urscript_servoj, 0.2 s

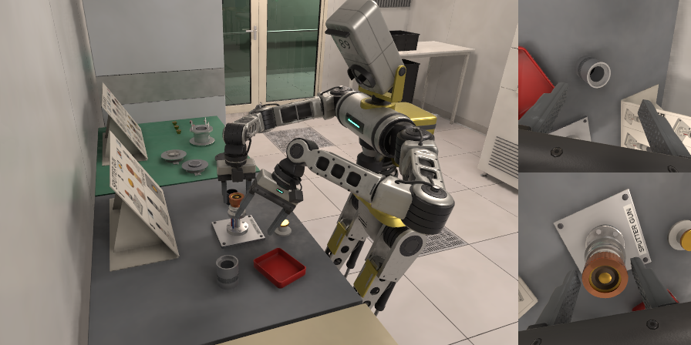R joints 79 6 -74 73 -105 101 158, 487 12 128, 0 0 -100, -100 8 0, 60. L joints 86 65 -77 119 -112 79 132, 487 258 200, 53 -3 -85, 82 -22 53, 82. Torso joints 432. Base. Camera 680 1051 740, -22 -87 -45, -97 24 0
servoj([1.3875, 0.1015, -1.2877, 1.2663, -1.8335, 1.7645, 2.7623]) # right
rq_move(117) # right
servoj([1.4932, 1.1310, -1.3353, 2.0793, -1.9575, 1.3743, 2.3016]) # left
rq_move(64) # left
set_torso([0.432])
set_base([0.000, 0.000, 0.0000])

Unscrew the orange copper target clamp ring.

servoj([1.3834, 0.0999, -1.2812, 1.2657, -1.8395, 1.7693, 2.8744]) # right
rq_move(210) # right
set_base([0.000, 0.000, -0.0001])
